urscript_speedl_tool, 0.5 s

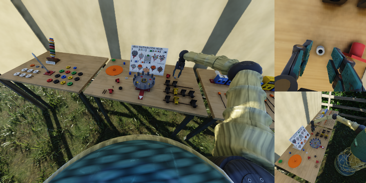R 441 643 833, 0 100 0, -92 0 38, 44. Base. Head -7 48. Camera 1493, 0 74 67, 100 0 0

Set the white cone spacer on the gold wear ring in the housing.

speedl(in_tool([0.000, 0.000, 0.011, 0.00, 0.00, 0.00]), a=5)
rq_move(155)
set_base([0.000, 0.000, 0.000])
set_head([0.00, 0.00])
